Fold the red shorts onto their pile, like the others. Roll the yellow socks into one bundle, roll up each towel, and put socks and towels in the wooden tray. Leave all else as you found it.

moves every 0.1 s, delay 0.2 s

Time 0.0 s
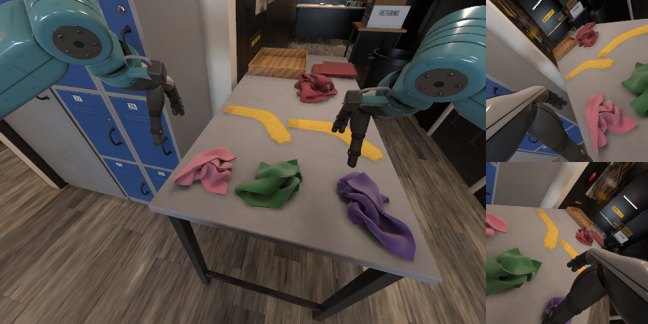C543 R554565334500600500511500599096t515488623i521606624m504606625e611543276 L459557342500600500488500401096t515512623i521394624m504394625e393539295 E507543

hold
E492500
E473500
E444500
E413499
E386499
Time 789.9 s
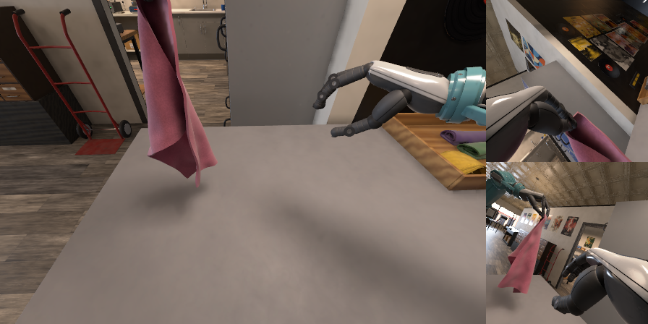C543 R536542324436574520454442568040t515520624i521574625m505575625e630545255 L468501333540571557459570442000t511454624i521456623m501448626e382527276 E500543

hold
hold
hold
hold
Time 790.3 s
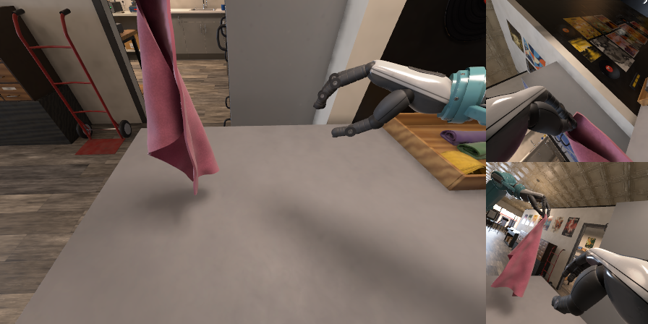C543 R537542324436574520454442567040t515520624i521574625m505575625e631545255 L469501332541571557459570442000t511454624i521456623m501448626e382527276 E500543

hold
hold
hold
hold
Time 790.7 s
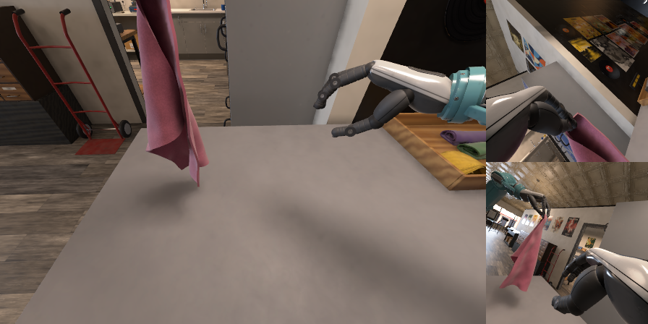C543 R536542324436574520454442567040t515520624i521574625m505575625e631545255 L468501332541571557459570442000t511454624i521456623m501448626e382527276 E500543

hold
hold
hold
hold
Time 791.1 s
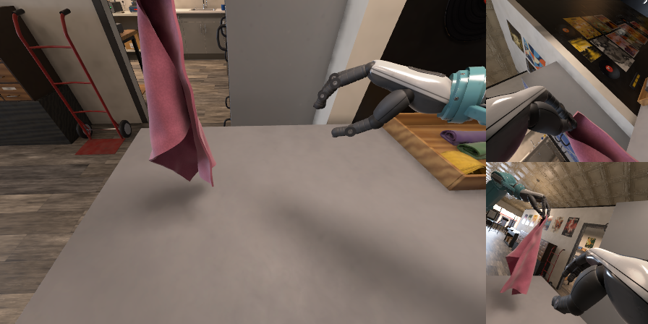C543 R536542324436574520454442567040t515520624i521574625m505575625e631545255 L468501333541571557459570442000t511454624i521456623m501448626e382527276 E500543

hold
hold
hold
hold
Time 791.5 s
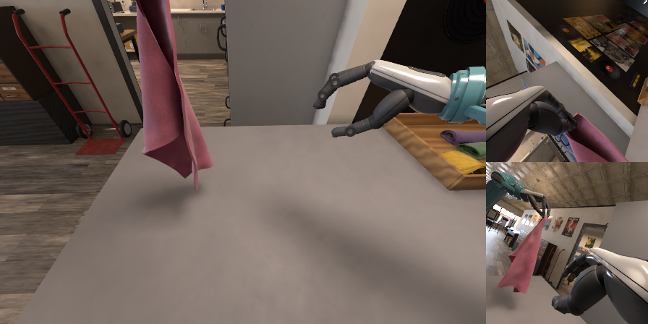C543 R536542324436574520454442567040t515520624i521574625m505575625e631545255 L468501333541571557459570442000t511454624i521456623m501448626e382527276 E500543

hold
hold
hold
hold
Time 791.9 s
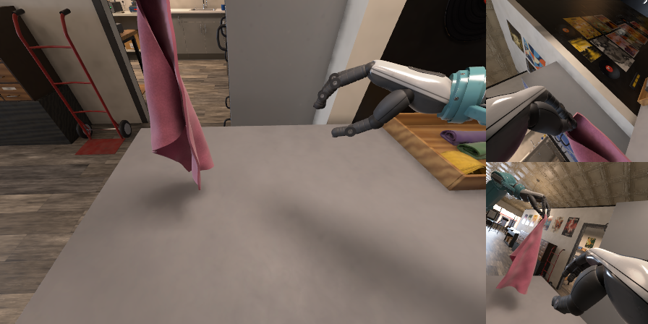C543 R536542324436574520454442567040t515520624i521574625m505575625e631545255 L468501332541571557459570442000t511454624i521456623m501448626e382527276 E500543

hold
hold
hold
hold
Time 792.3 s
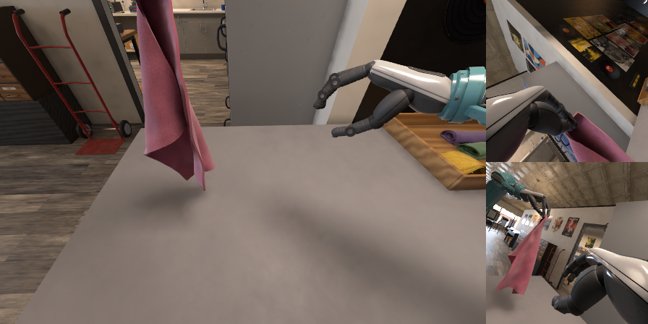C543 R536542324436574520454442567040t515520624i521574625m505575625e631545255 L468501332541571557459570442000t511454624i521456623m501448626e382527276 E500543

hold
hold
hold
hold
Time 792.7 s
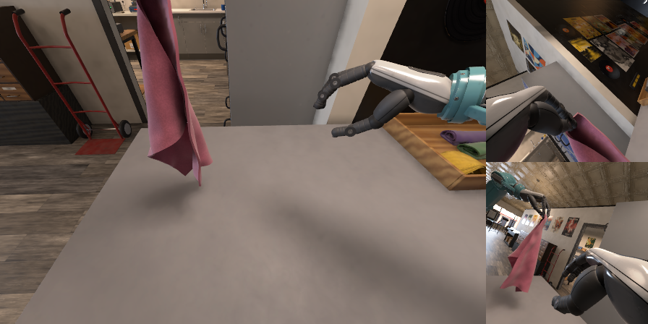C543 R536542324436574520454442567040t515520624i521574625m505575625e631545255 L468501333541571557459570442000t511454624i521456623m501448626e382527276 E500543

hold
hold
hold
hold
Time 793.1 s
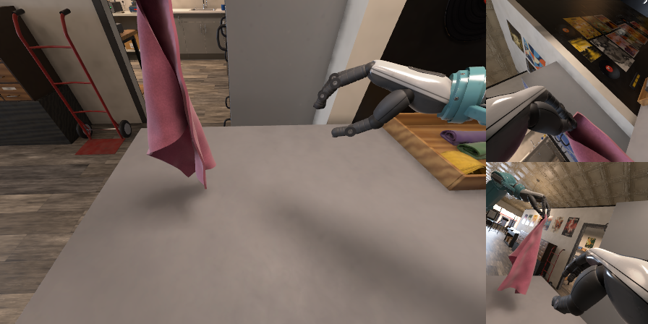C543 R536542324436574520454442567040t515520624i521574625m505575625e631545255 L468501332541571557459570442000t511454624i521456623m501448626e382527276 E500543

hold
hold
hold
hold
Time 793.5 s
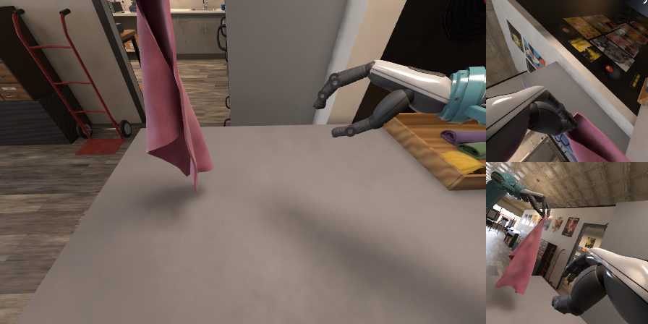C543 R536542324436574520454442567040t515520624i521574625m505575625e631545255 L468501332541571557459570442000t511454624i521456623m501448626e382527276 E500543

hold
hold
hold
hold
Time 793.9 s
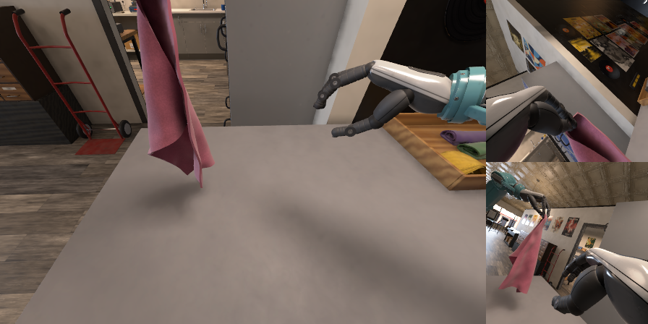C543 R536542324436574520454442567040t515520624i521574625m505575625e631545255 L468501333541571557459570442000t511454624i521456623m501448626e382527276 E500543

hold
hold
hold
hold
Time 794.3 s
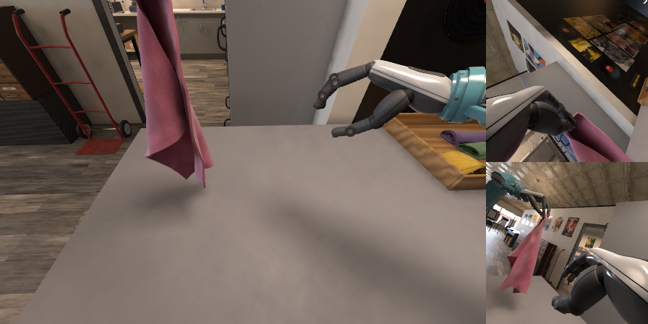C543 R536542324436574520454442567040t515520624i521574625m505575625e631545255 L468501332541571557459570442000t511454624i521456623m501448626e382527276 E500543

hold
hold
hold
hold
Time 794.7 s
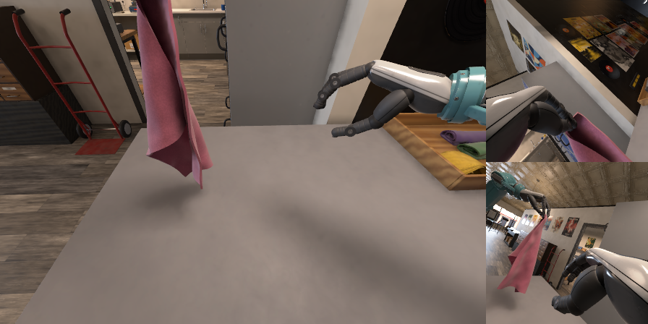C543 R536542324436574520454442567040t515520624i521574625m505575625e631545255 L468501332541571557459570442000t511454624i521456623m501448626e382527276 E500543

hold
hold
hold
hold
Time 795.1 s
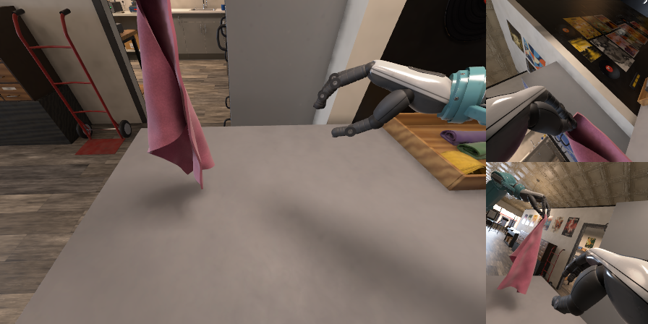C543 R536542324436574520454442567040t515520624i521574625m505575625e631545255 L468501333541571557459570442000t511454624i521456623m501448626e382527276 E500543

hold
hold
hold
hold
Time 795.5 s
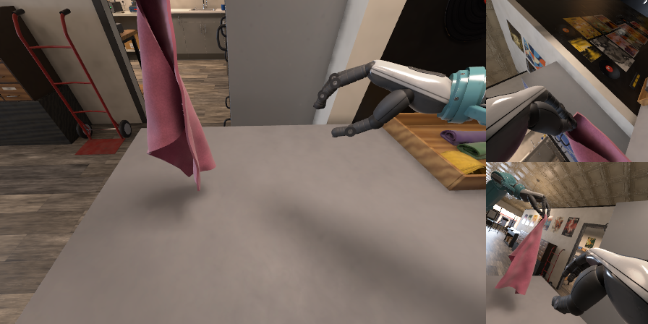C543 R536542324436574520454442567040t515520624i521574625m505575625e631545255 L468501332541571557459570442000t511454624i521456623m501448626e382527276 E500543

hold
hold
hold
hold
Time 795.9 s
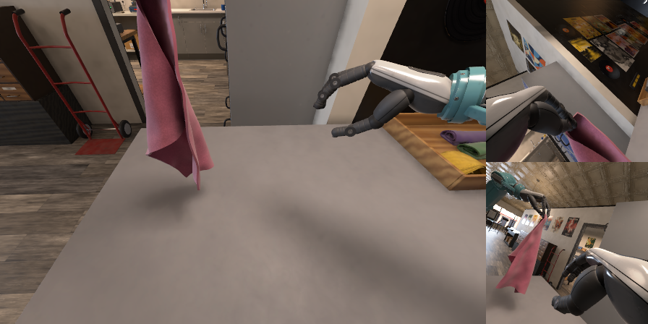C543 R536542324436574520454442567040t515520624i521574625m505575625e631545255 L468501332541571557459570442000t511454624i521456623m501448626e382527276 E500543

hold
hold
hold
hold
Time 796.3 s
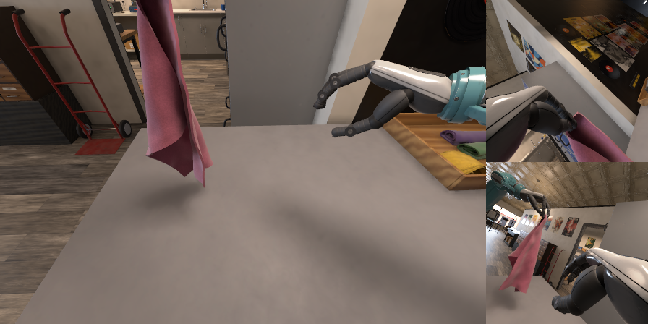C543 R536542324436574520454442567040t515520624i521574625m505575625e631545255 L468501333541571557459570442000t511454624i521456623m501448626e382527276 E500543

hold
hold
hold
hold
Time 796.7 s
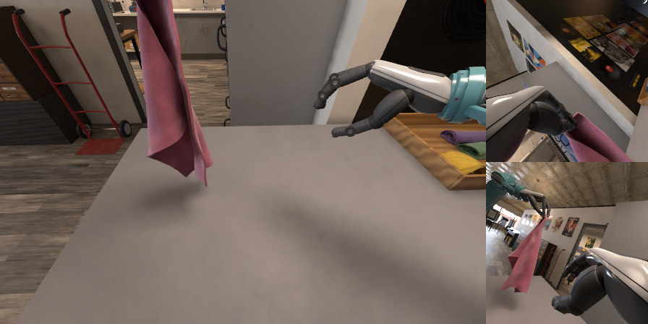C543 R536542324436574520454442567040t515520624i521574625m505575625e631545255 L468501333541571557459570442000t511454624i521456623m501448626e382527276 E500543

hold
hold
hold
hold
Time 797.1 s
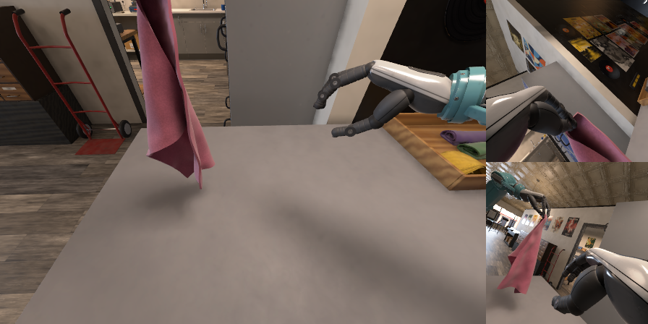C543 R536542324436574520454442567040t515520624i521574625m505575625e631545255 L468501332541571557459570442000t511454624i521456623m501448626e382527276 E500543

hold
hold
hold
hold
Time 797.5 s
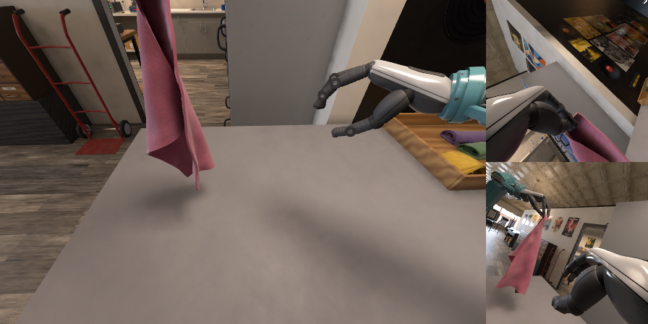C543 R536542324436574520454442567040t515520624i521574625m505575625e631545255 L468501333541571557459570442000t511454624i521456623m501448626e382527276 E500543

hold
hold
hold
hold
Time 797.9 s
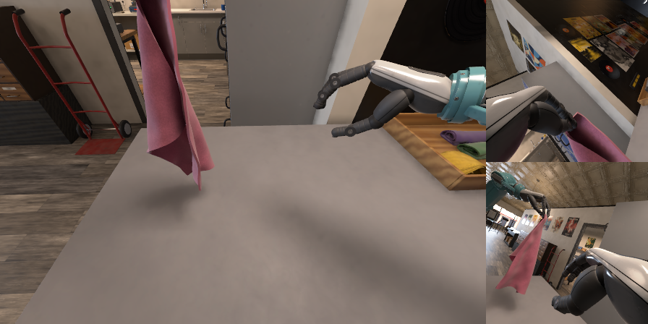C543 R536542324436574520454442567040t515520624i521574625m505575625e631545255 L468501332541571557459570442000t511454624i521456623m501448626e382527276 E500543

hold
hold
hold
hold
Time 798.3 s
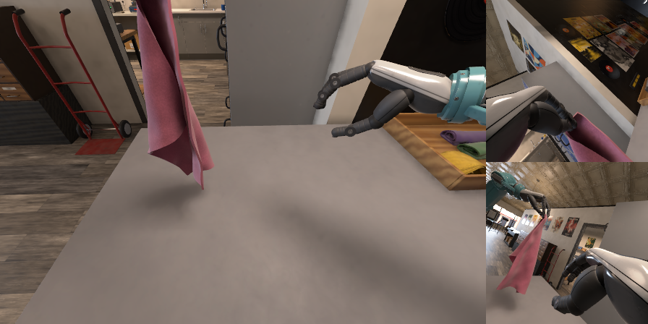C543 R536542324436574520454442567040t515520624i521574625m505575625e631545255 L468501332541571557459570442000t511454624i521456623m501448626e382527276 E500543

hold
hold
hold
hold
